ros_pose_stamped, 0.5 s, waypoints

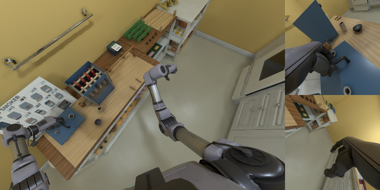R 520 -349 226, -23 -42 -88, 72 -68 14, 40, tips 15 9 124, 24 84 126, 5 44 74, -11 40 66, -27 38 59. L 471 541 89, 4 -5 -100, -58 81 -6, 5, tips 16 -39 123, 22 -59 124, 5 -59 124, -12 -42 56, -27 -39 52. Base. Camera 213 -19 838, 34 -12 -93, -33 -94 0
right_pose: {position: {x: 0.5203, y: -0.3495, z: 0.2263}, orientation: {x: 0.897, y: 0.367, z: -0.190, w: 0.157}}
right_gripper: {position: 0.0399}
right_thumb: {thumb_x: 0.0149, thumb_y: 0.0088, thumb_z: 0.1243}
right_index: {index_x: 0.0238, index_y: 0.0838, index_z: 0.1259}
right_middle: {middle_x: 0.0050, middle_y: 0.0438, middle_z: 0.0741}
right_ring: {ring_x: -0.0113, ring_y: 0.0402, ring_z: 0.0661}
right_little: {little_x: -0.0270, little_y: 0.0375, little_z: 0.0593}
left_pose: {position: {x: 0.4711, y: 0.5410, z: 0.0892}, orientation: {x: -0.306, y: 0.952, z: -0.029, w: 0.010}}
left_gripper: {position: 0.0054}
left_thumb: {thumb_x: 0.0157, thumb_y: -0.0386, thumb_z: 0.1226}
left_index: {index_x: 0.0216, index_y: -0.0593, index_z: 0.1244}
left_middle: {middle_x: 0.0050, middle_y: -0.0586, middle_z: 0.1243}
left_ring: {ring_x: -0.0117, ring_y: -0.0421, ring_z: 0.0563}
left_little: {little_x: -0.0274, little_y: -0.0387, little_z: 0.0524}
base: {forward: 0.0000, left: 0.0000, turn_left: 0.000}

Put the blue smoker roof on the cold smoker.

right_pose: {position: {x: 0.5206, y: -0.3491, z: 0.2264}, orientation: {x: 0.897, y: 0.366, z: -0.191, w: 0.159}}
right_gripper: {position: 0.0401}
right_thumb: {thumb_x: 0.0149, thumb_y: 0.0074, thumb_z: 0.1243}
right_index: {index_x: 0.0235, index_y: 0.0834, index_z: 0.1259}
right_middle: {middle_x: 0.0050, middle_y: 0.0434, middle_z: 0.0738}
right_ring: {ring_x: -0.0116, ring_y: 0.0401, ring_z: 0.0652}
right_little: {little_x: -0.0274, little_y: 0.0380, little_z: 0.0590}
left_pose: {position: {x: 0.4713, y: 0.5421, z: 0.2052}, orientation: {x: -0.306, y: 0.952, z: -0.030, w: 0.010}}
left_gripper: {position: 0.0000}
left_thumb: {thumb_x: 0.0196, thumb_y: -0.0691, thumb_z: 0.1063}
left_index: {index_x: 0.0205, index_y: -0.0420, index_z: 0.1171}
left_middle: {middle_x: 0.0050, middle_y: -0.0422, middle_z: 0.1158}
left_ring: {ring_x: -0.0116, ring_y: -0.0422, ring_z: 0.0560}
left_little: {little_x: -0.0272, little_y: -0.0388, little_z: 0.0521}
base: {forward: 0.0000, left: 0.0003, turn_left: 0.000}
